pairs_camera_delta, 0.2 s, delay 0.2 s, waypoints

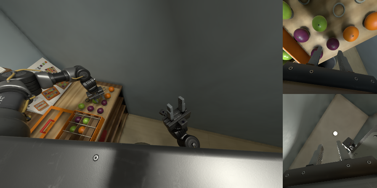R 122 35 336, -29 -68 -67, -84 51 -16, 40. L -344 45 786, 0 56 83, 85 -44 30, 46. Base. Camera 781, 0 -56 -83

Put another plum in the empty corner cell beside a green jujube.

R: position x=+0 y=-5 z=+5 rotation rx=-0.2 ry=+0.0 rz=+0.0 | L: position x=+0 y=-2 z=+4 rotation rx=-0.6 ry=+0.3 rz=+0.4 grip=-1
